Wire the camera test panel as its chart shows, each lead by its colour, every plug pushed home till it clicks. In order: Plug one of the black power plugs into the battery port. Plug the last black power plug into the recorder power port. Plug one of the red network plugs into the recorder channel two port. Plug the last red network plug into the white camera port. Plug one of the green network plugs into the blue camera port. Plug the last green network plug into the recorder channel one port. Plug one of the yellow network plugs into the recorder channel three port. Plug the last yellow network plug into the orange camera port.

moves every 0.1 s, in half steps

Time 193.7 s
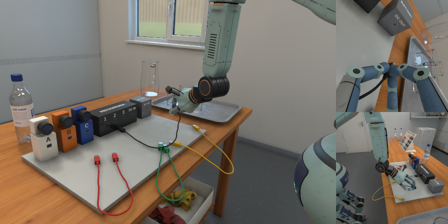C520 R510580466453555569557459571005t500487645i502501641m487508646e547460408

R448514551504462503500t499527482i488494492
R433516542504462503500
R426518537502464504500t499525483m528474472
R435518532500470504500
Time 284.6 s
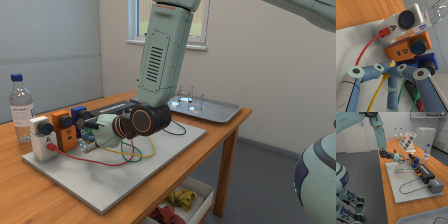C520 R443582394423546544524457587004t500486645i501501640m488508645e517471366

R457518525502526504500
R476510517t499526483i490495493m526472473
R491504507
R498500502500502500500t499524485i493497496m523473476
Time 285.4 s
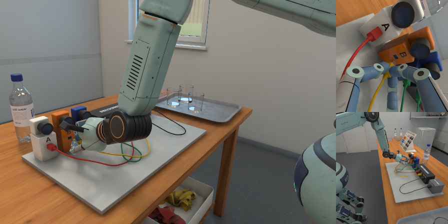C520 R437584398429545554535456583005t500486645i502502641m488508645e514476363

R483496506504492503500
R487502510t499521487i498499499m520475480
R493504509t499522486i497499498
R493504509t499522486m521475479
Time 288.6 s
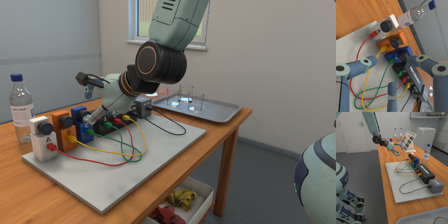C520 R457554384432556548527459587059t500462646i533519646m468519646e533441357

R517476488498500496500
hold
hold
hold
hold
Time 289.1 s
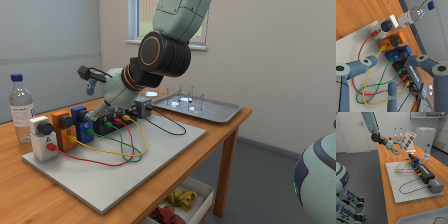C520 R458552383433557547527459587059t500462646i533519646m468519646e537438356

R502500500
hold
R500500500
hold
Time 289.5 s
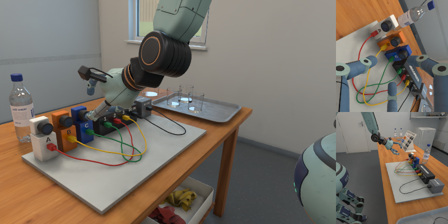C520 R459552383433557547527459587059t500462646i533519646m468519646e537438356

hold
hold
hold
hold
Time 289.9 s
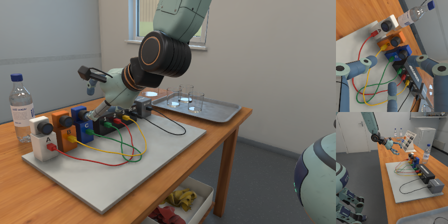C520 R459552383433557547527459587059t500462646i533519646m468519646e537438356

done
